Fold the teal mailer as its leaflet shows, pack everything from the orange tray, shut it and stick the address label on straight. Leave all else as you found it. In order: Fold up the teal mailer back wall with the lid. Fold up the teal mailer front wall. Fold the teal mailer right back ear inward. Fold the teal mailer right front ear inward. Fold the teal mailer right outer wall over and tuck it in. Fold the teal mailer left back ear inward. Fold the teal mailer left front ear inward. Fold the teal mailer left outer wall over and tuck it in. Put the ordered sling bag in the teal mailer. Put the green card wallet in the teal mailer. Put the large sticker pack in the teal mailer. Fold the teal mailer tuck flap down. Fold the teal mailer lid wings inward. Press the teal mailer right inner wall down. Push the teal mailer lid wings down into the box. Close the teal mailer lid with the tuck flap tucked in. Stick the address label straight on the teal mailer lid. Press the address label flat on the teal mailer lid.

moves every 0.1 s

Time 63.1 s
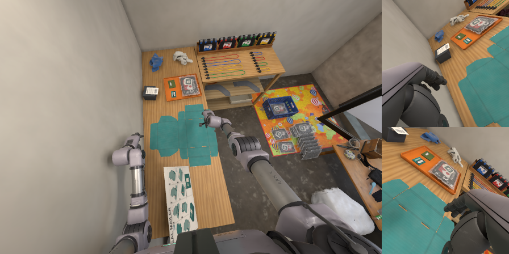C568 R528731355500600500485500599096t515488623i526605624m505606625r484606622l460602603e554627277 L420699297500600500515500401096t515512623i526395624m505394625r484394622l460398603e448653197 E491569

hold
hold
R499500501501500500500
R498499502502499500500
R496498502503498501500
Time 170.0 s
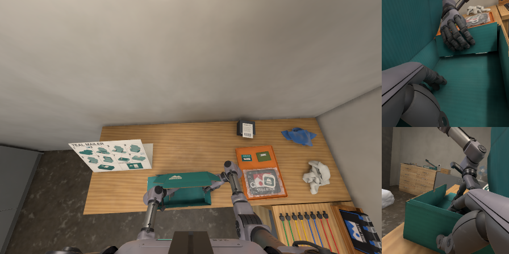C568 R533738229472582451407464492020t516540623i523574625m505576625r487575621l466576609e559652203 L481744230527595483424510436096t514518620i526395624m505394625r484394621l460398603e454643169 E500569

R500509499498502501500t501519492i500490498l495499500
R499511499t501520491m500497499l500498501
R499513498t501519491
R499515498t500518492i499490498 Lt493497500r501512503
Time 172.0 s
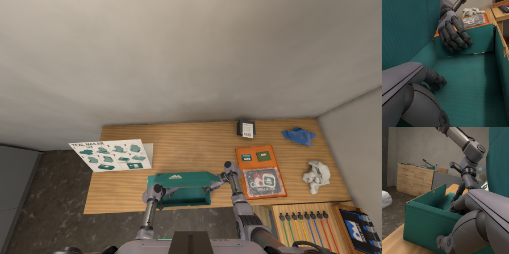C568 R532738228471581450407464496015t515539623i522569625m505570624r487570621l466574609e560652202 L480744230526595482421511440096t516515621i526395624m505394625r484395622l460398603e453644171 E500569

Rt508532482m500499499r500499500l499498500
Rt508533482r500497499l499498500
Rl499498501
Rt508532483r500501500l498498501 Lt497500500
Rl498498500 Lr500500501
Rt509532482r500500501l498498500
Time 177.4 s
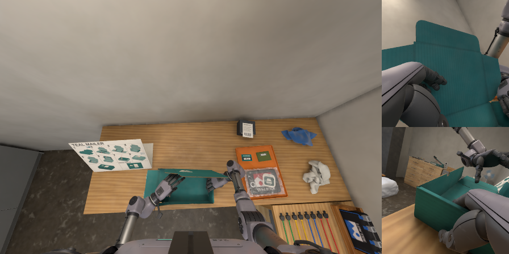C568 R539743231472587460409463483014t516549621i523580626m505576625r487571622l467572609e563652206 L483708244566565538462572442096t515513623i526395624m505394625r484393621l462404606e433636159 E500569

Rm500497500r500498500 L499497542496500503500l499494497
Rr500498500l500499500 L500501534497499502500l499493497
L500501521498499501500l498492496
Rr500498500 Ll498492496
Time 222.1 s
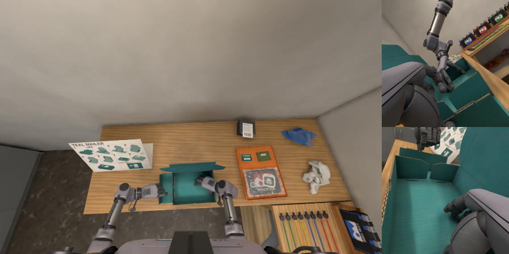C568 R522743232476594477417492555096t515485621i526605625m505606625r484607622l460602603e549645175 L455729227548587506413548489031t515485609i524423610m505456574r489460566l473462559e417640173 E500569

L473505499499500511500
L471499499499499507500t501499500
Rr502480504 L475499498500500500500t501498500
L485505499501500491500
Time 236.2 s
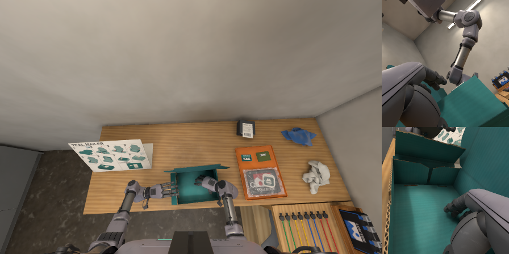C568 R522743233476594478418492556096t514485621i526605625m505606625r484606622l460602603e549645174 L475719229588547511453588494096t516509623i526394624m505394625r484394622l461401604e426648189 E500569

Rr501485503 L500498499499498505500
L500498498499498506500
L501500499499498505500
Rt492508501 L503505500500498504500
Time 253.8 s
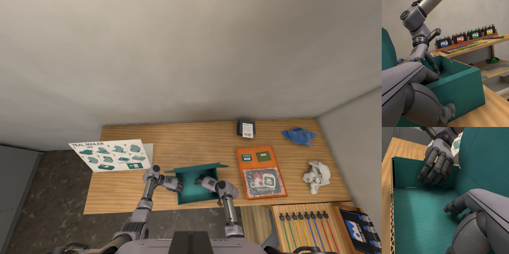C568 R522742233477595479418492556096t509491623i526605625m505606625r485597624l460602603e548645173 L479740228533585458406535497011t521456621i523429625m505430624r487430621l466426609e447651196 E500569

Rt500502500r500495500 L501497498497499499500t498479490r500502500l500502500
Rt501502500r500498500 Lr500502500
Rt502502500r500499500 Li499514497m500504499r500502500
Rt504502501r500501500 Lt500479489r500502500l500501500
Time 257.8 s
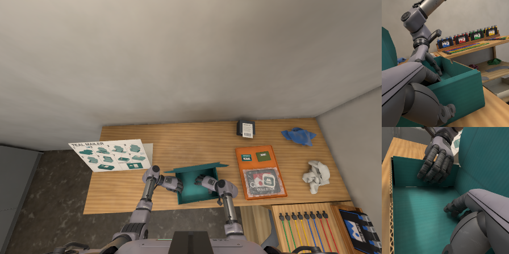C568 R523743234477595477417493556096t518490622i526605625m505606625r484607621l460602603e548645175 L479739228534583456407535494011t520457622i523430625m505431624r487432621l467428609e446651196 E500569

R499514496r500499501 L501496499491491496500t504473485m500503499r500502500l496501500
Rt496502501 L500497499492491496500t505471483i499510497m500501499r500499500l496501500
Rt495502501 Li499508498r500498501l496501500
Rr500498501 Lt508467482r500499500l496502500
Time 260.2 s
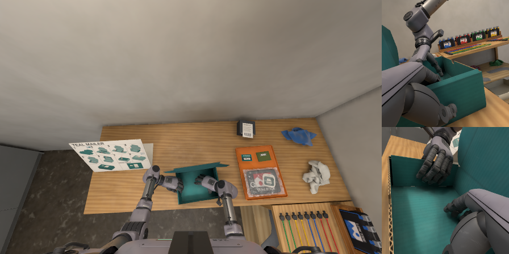C568 R522743234478595479418494557096t515490623i526605625m505606625r484607621l460602603e548645174 L479739228534584458407535494010t522456622i522431624m505432623r487432621l466426609e446651197 E500569

Lr500499500
Lt497484493i499510498m500502500r500501500l500502501
Rt498502500
Rt500503500 L500501501
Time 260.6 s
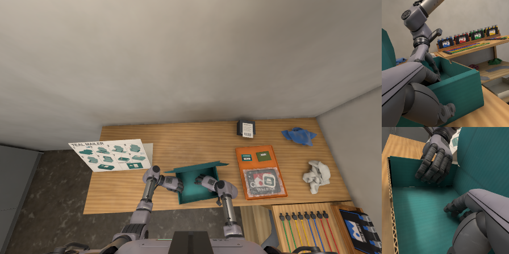C568 R522742234478595479418495558096t506491622i526605625m505606625r484605622l460602603e547645174 L479738228534584458407535495009t520455622i523430625m505432624r487433621l467428610e447651195 E500569

Rt502502500 Lt499483492r500499500l500501500
Rt503501500
Rt504502501
Rt506502501r500500499
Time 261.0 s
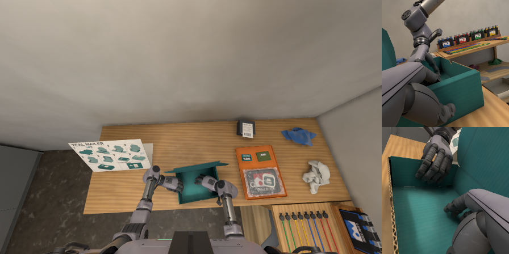C568 R523743234478595479418494557096t509491622i526605625m505606625r484604622l460602603e547645174 L479739228534584457407535494009t521455622i523430625m505432624r487432621l467428609e447651195 E500569

Rt507502502r500501500 Lt500483492r500501500l499501500
Rt507502501r500501500
Rt506502501r500501500 Ll499501500
Lr500499500l499501500
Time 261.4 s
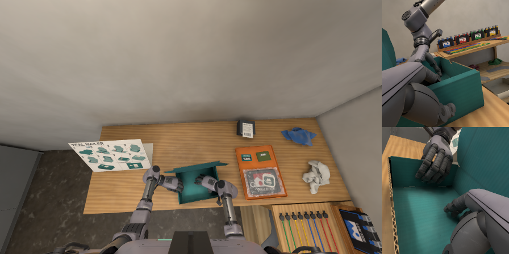C568 R522743234478595479418494557096t517492623i526605625m505606625r484606622l460602603e548645174 L479739228534584457407535494009t521455622i523430625m505432624r487433621l467428609e447651195 E500569

Rr500501500 Ll499501500
Ll499501500
Lt500483492r500501500l498501500
Rr500500499 Ll498501500
Rt500501500 Ll498501500
Lr500499500l498501500
Ll498501500
Rr500500501 Lt501483492l498501500
Rt499501500 Lr500501500l498501500
L500502500t500487494i499507498m500501499l498501500
L500504500t500490496i499505499m500499500l498501500
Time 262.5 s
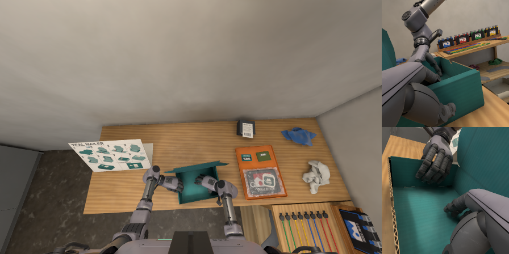C568 R522743234478595479418494557096t517492623i526605625m505606625r484607622l460602603e548645174 L480739228534584458407536494009t522455622i523430625m505432624r487433621l467428609e447651195 E500569

L500507500t499492497r500499500l498500500
Rt499501501 L500509500t499494498i500504499l498500500
Rr500499500 L500512500t494495498i500503499m500499500l500501500
L500514499t494496499m500498501l500501500
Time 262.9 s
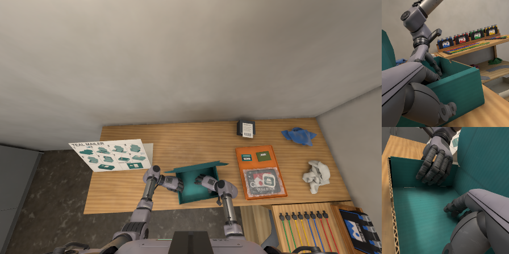C568 R522743234478595478418494557096t516492624i526605625m505606625r484607622l460602603e548645174 L480740228535584459407536496010t523455622i523429625m505430624r487432621l466427609e447651196 E500569

L500516499496498500500t494497499i500503500
Rt499501499 L500517498t495496499i500502500
Rt499500499 L499517497
Rt499501500r500499500
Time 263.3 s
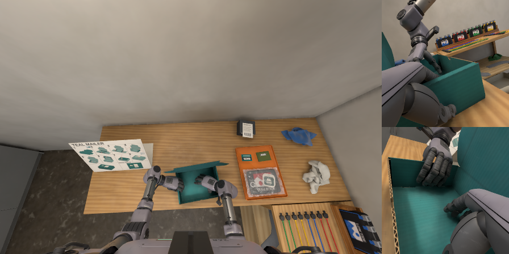C568 R522743234478595478418494557096t516491623i526605625m505606625r484606622l460602603e548645174 L480742229534586463407536498012t521457623i522431625m505429625r487432621l467427609e447651196 E500569

R501500500500500500500t499502501 L501500500500500500500t496495498
Lt497495498
Lm500501500r500501500
Rr500499500 Ll500501500
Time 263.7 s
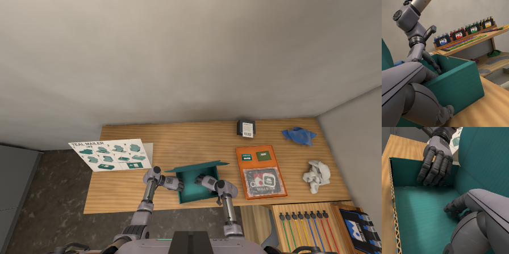C568 R522743234478595478418494557096t514492623i526605625m505606625r484606621l460602603e547645174 L480741230533588466406535501012t517457622i523429625m505429625r487432621l467428609e448651194 E500569

Lt500495499
Rt501501500 L500502498
Rt501500500
hold
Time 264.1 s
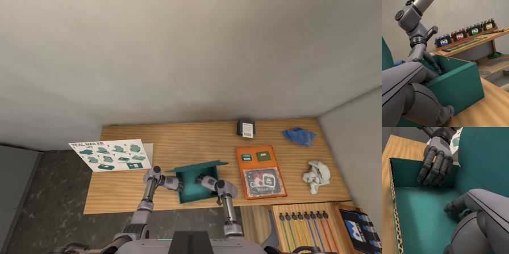C568 R522743234478595478418494557096t515492623i526605625m505606625r484606621l460602603e548645174 L480741230533588465407536500012t517457623i523430625m505430625r487433621l467428609e448651195 E500569

Rt501500500
hold
Lt501495498l499501500
Ll499501500
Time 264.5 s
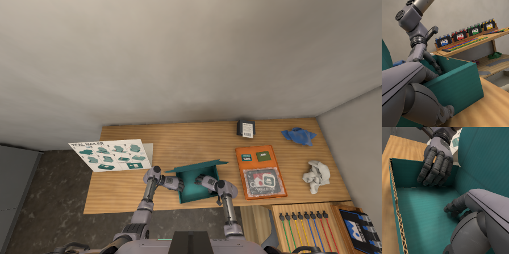C568 R522743234478595478418494557096t515492623i526605625m505606625r484606621l460602603e548645174 L480741230533587465407536500012t517456623i523429625m505430625r487433621l467428609e448651195 E500569

Ll499501500
Ll499501500
Ll499501500
Ll499501500
Ll499501500
Rt501500500 Ll499501500
Ll499501500
Ll499501500
Lt502495499l499500500
Ll498500500
L499503497t502495498i500503499r500501500l498500500
L499505497t501494498i499504500l498501500
Rt499500500 L499508497m500501500l498501500
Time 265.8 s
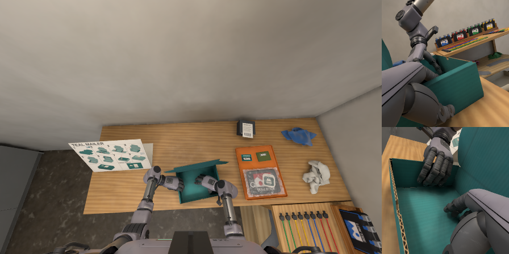C568 R522743234478595478418494557096t516492623i526605625m505606625r484606621l460602603e548645174 L480741230534587465407536500011t518456623i523430625m505430625r487434621l467428609e448651195 E500569

L499510497l498501500
L499512496t497496498i500503499
L499515496l500501501
L499517495
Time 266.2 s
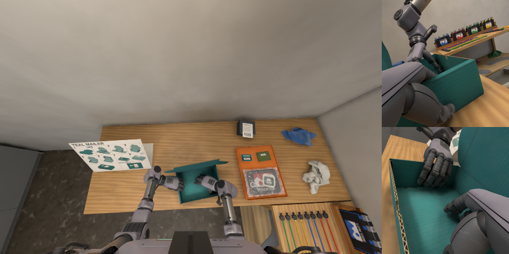C568 R522743234478595478418494557096t516492623i526605625m505606625r484606621l460602603e548645174 L480743230533588467407536501010t520455622i523429625m505431625r488434621l467428609e448651196 E500569

L499519495
L500500500500500500500
hold
L500499500499500499500
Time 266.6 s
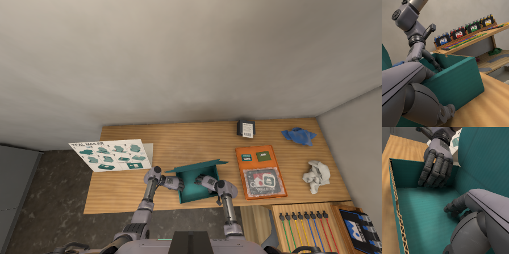C568 R522743234478595478418494557096t516492623i526605625m505606625r484606621l460602603e548645174 L480743231533589470407535502011t519456622i523428625m505431625r488434621l467428610e448651195 E500569

hold
Rr500500501
hold
R500500500 Lt499494498
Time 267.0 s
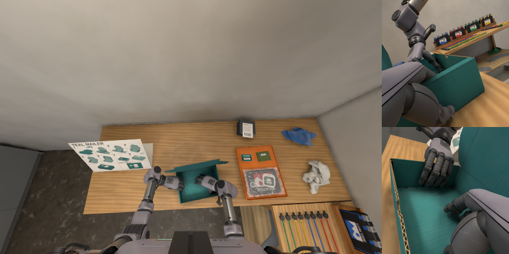C568 R522743234478595478418494557096t515492623i526605625m505606625r484607622l460602603e548645174 L480742231533590470406535503013t518457623i523429625m505431625r488434621l467429610e448651195 E500569

hold
hold
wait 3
L500502498498500500500t500493498l499501500
hold
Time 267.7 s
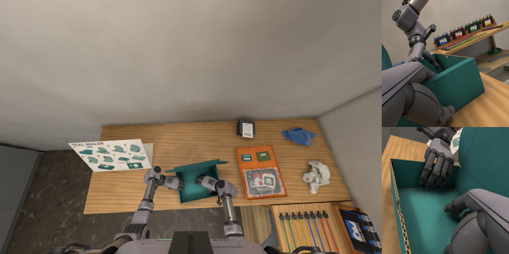C568 R522743234478595478418494557096t515492623i526605625m505606625r484607622l460602603e548645174 L480742231533590470406535503012t518457623i523429625m505431625r488434621l467429610e448651195 E500569

hold
Rt500497500
Rt500496499
hold
Rt500498500 Lt501493498l499501500
Rr500500499 Ll499501500
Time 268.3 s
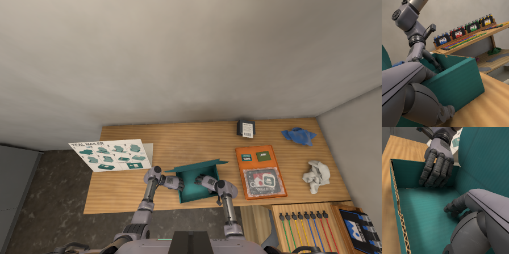C568 R522743234478595479418494557096t515488623i526605625m505606625r484607622l460602603e548645174 L480742231533590470406535503012t518457623i523429625m505431625r488434621l467429610e448651195 E500569

Lt501493497l499500500
Ll499500500
Ll498500500
Ll498500500
Ll498500500
Rr500500501 Ll498501500
Ll498501500
Ll498501500
Ll498500500
Ll498500500
Ll498500500
Rr500500499 Lt501493498l498501500
Ll498501500
Ll498501500
Ll498500500
Ll498500500
Rr500500501 Ll498500500
Ll498501500
Ll498501500
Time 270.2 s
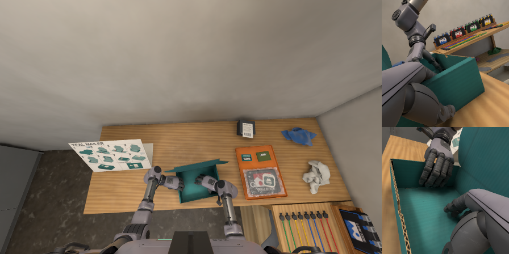C568 R522743234478595479418494557096t515487623i526605625m505606625r484607622l460602603e548645174 L480742231533590470406535503012t519457623i523429625m505431625r488434621l467429609e448651195 E500569

Ll498500500
Lt501492497l498500500
Ll498500500
Ll498500500
Rr500499499 Ll498500500
Ll498500500
Lt501493497l498500500
Ll498500500
Rr500501501 Ll498501500
Ll498501500
Ll498501500
Ll498500500
Ll498500500
Rr500499500 Ll498501500
Ll498501500
R500503500 Ll498501500
R501508500 Ll498501500
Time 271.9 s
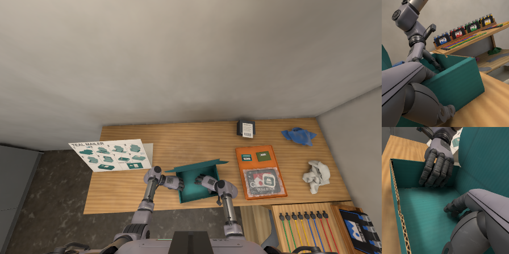C568 R522743234478595479418494557096t515487623i526605625m505606625r484606622l460602603e548645174 L480742231533590470406535503012t519457623i523429625m505431625r488434621l467428609e448651195 E500569

R501510500r500499500 L500501498496499499500l498500500
L500499497493497498500t501492497l498500500
L501497497491495497500l498500500
Rt497502500 L501497496489494497500i499502500l498500500
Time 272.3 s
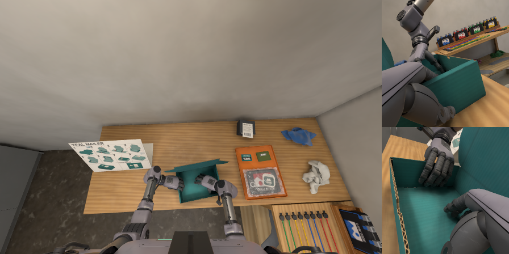C568 R522744235478595480418493557096t517486623i526605625m505606625r484607621l460602603e548645175 L481742231535587466407536498013t518459624i523430625m505431625r488434621l467428609e448651196 E500569

L501496496488494497500l498500500
Rt496503501r500499501 L500496496488494498500i499500500l498500500
L500497497488493497500l498500500
L499497497487493497500l498500500
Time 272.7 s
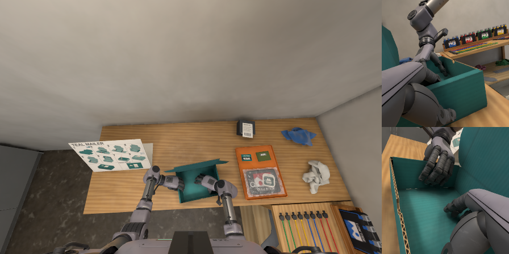C568 R522743234478595480418493557096t517487623i526605625m505606625r484607621l460602603e548645175 L482739230539583459408537487018t516464625i523430625m505431625r487433622l466426609e446651196 E500569

Rt496503500 L499497497488493497500r500501500l498501500
Rt495503500 Lt500486496i500503500
Rr500497502
R500510499
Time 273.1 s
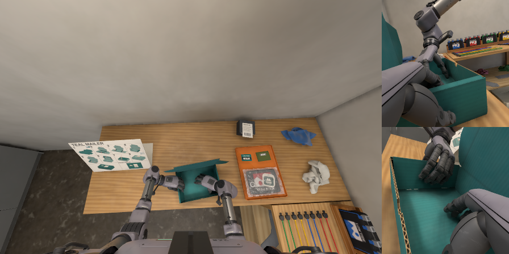C568 R522743234478595479418494557096t517487622i526605625m505606625r484608621l460602603e547645175 L482738229541580456409537483020t514466626i522431625m505431625r487433622l466426609e446651196 E500569

Rt495503501
Rt494504501 Lt503484495
Rt494504500r500496501
hold
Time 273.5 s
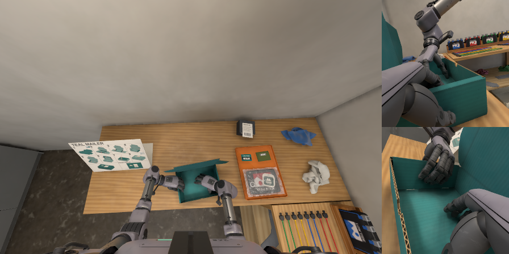C568 R522743234478595480418493557096t516487622i526605625m505606625r484608621l460602603e547645175 L482738229541580456409537482020t514466626i522431625m505431625r487433622l466426609e446651196 E500569

hold
Rt494506501
Rt494506501r501495502
Rt493506501r501494502
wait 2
Rr501493503
hold
Rt493506500r501492503 Lt504484495
hold
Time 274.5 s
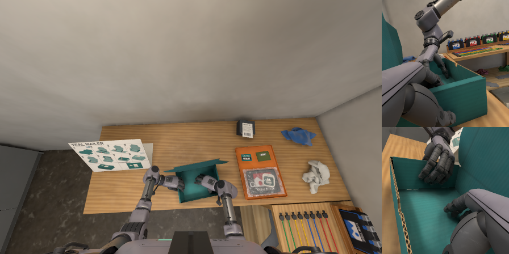C568 R523743234478595479418494557096t516487622i526605625m505606625r484608622l460602603e547645174 L482738229541580456409537482020t514466626i522431625m505431625r487433622l466426609e446651196 E500569

Rt492506500
Rr501491502
Rr501490502
hold
Lt504480494i500503499l500502500
Rr501489503 Lt505470487i499509497m500504498r500503499l500502500
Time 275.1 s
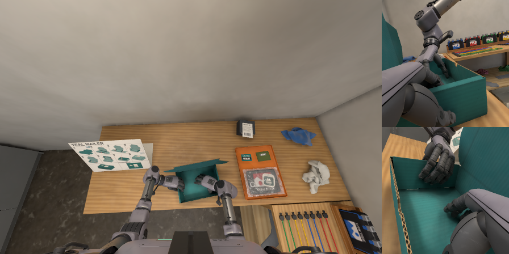C568 R523743234479595479418494557096t516487622i526605625m505606625r484609621l460602603e547645175 L482738229541580456409537483019t514466626i522432625m505431625r487433622l466426609e446651196 E500569

Rt492506501 Lt507462482i499513496m500506498r500504499l500503500
Rr501488503 Ll499503500
L497501499t507462482m500503499r500502499l499502500
Rt492507501r501488503 Li499507498r500499500l499502500
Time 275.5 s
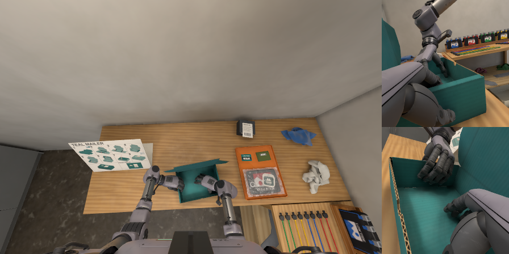C568 R522743234478595480418494557096t515486622i526605625m505606625r484608621l460602603e547645175 L482738229539580455408536484011t515463625i522437624m505437623r488437620l466427609e446651196 E500569

Lr500499500l499502501
Rr501488504 L498501499r500501500l499503501
Rr501487504 Ll499502500
Rt491507500 Ll499502500
Lr500499501l499502500
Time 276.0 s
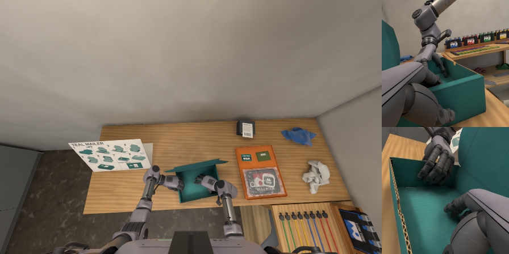C568 R522743234478595480418494557096t515487622i526605625m505606625r484608622l460602603e547645174 L482738229539581455408536485010t515463625i522437624m505437622r488437621l466427609e446651196 E500569

Rt491507501 Lr500498501l499502500
Rr501486503 Lr500498501l499502500
Rr501486503 Lr500498500l499502500
Rr501486503 Ll499502500
Rt492508501 Lr500500499l499502500
Lr500503499l499502500
Ll499502500
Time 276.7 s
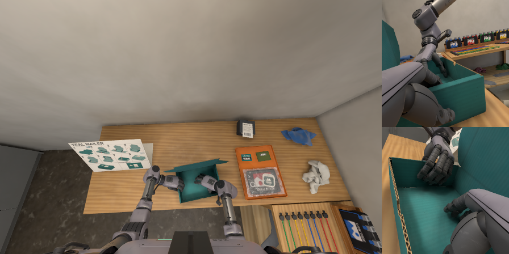C568 R522743234478595480419494558096t515486622i526605625m505606625r484607621l460602603e547645174 L482738229539581455408536485010t515463625i522437624m505437622r488435621l466427609e446651196 E500569

Rr501485503 Ll498502500
Lr500499500l498502500
Ll498503501
Ll498503501
Rr502484503 Lr500501500l498502500
Lr500502500l498502500
L498501499494493496500l498502500
Rr502483504 Li500506498r500499501l498502500
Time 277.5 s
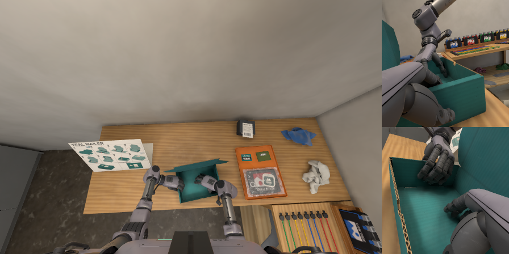C568 R522743234478595480418494558096t515487622i526605625m505606625r484608621l460602603e547645175 L482738229539581455408536484010t515463625i522437624m505437622r488438621l466427609e446651196 E500569

Lt506464482r500497501l498502500
Lr500497501l498502500
Ll498502500
Rr502482503 Lr500500499l498502500
Ll498502500
L499503499494495496500t506467483i500504498r500502499l498502500
